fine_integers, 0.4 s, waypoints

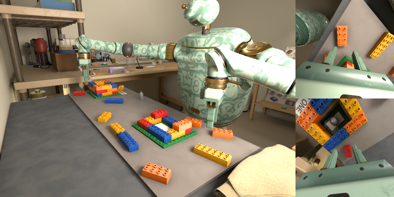R 585 -492 109, 0 1 -100, 43 90 1, 48. L 374 257 64, 0 1 -100, 90 43 1, 48. Base. Camera 868 601 323, -53 -79 -30, -83 55 0
58489,-49200,10856,-6881,-30609,-130,4816,37405,25721,6426,-16769,-26560,-111,4822,0,0,0

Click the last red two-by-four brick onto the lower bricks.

62985,-50466,9643,-6999,-30660,-72,4816,37417,25705,6351,-16770,-26549,-96,4821,-8,-10,0
